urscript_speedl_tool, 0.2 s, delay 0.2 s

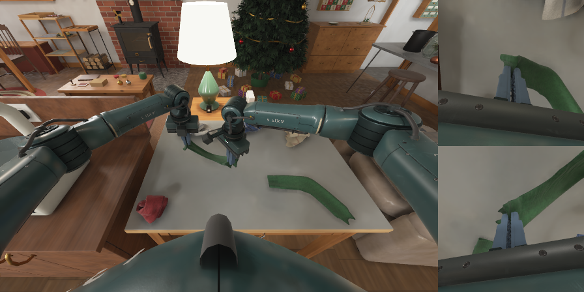R 43 448 376, 0 100 0, -56 0 83, 3. L -130 450 476, 0 99 10, 100 0 0, 4. Base. Head 0 45. Camera 1320, 0 71 71, 100 0 0

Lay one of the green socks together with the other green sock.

speedl(in_tool([-0.090, -0.202, -0.011, 0.01, 0.01, 0.02]), a=5) # right
rq_move(247) # right
speedl(in_tool([-0.099, 0.178, -0.020, 0.00, -0.14, 0.05]), a=5) # left
rq_move(246) # left
set_base([0.000, 0.000, 0.00])
set_head([0.00, 0.00])
